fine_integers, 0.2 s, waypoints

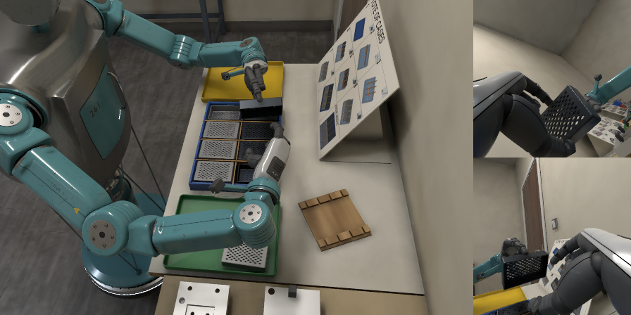R 590 -156 212, -32 84 -43, 67 52 53, 41, tips 15 8 125, 15 86 126, 6 44 74. L 576 -38 213, 26 -87 -42, -4 43 -90, 40, tips 15 -10 124, 15 -85 126, 7 -44 63. Base. Camera 647 -716 826, -13 63 -76, 99 11 -8
58973,-15646,21188,-6342,-21184,-11096,4128,1539,848,12457,1534,8569,12559,640,4384,7422,57633,-3835,21317,-2530,24754,-15599,4010,1521,-955,12427,1539,-8535,12570,651,-4395,6323,0,0,0

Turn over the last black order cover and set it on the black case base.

58322,-17801,19489,-5829,-22802,-9944,4157,1542,820,12457,1538,8586,12560,642,4385,7432,57509,-4889,19651,-2173,26088,-13496,2521,1616,-1989,12441,1600,-7510,12554,647,-4394,6385,9,0,0
